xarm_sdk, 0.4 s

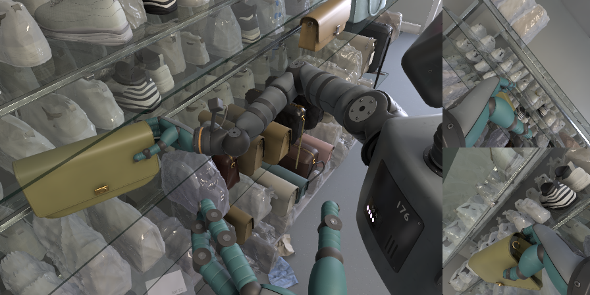R 533 -295 371, 93 37 -8, 37 -93 2, 61, tips 14 1 125, 20 74 125, 4 79 125, -13 82 122, -28 91 109. L 329 102 602, -3 -100 6, -99 3 -10, 96, tips 15 12 123, 21 -106 124, 4 -106 125, -13 -107 122, -28 -104 102. Camera 386 299 866, -6 -74 -66, -99 10 -3
right.set_servo_cartesian([532.7, -294.7, 370.8, 167.0, -85.4, 34.7])
right.set_gripper_position(538)
right.move_thumb(14.5, 0.7, 124.8)
right.move_index(20.5, 74.3, 125.2)
right.move_middle(3.8, 78.6, 125.3)
right.move_ring(-12.8, 81.9, 121.5)
right.move_little(-28.1, 90.9, 108.7)
left.set_servo_cartesian([329.2, 101.7, 602.0, -57.1, -83.3, 145.4])
left.set_gripper_position(850)
left.move_thumb(15.0, 12.0, 123.1)
left.move_index(21.1, -105.6, 124.2)
left.move_middle(4.0, -106.2, 125.3)
left.move_ring(-12.6, -106.9, 121.5)
left.move_little(-28.2, -104.4, 102.2)

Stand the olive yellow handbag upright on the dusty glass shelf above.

right.set_servo_cartesian([536.1, -293.5, 362.4, 175.6, -83.8, 26.2])
right.set_gripper_position(409)
right.move_thumb(16.9, 37.7, 121.8)
right.move_index(20.1, 54.5, 120.0)
right.move_middle(4.1, 68.4, 123.1)
right.move_ring(-11.9, 75.3, 120.4)
right.move_little(-28.9, 88.0, 109.6)
left.set_servo_cartesian([329.1, 101.7, 602.0, -57.2, -83.2, 145.5])
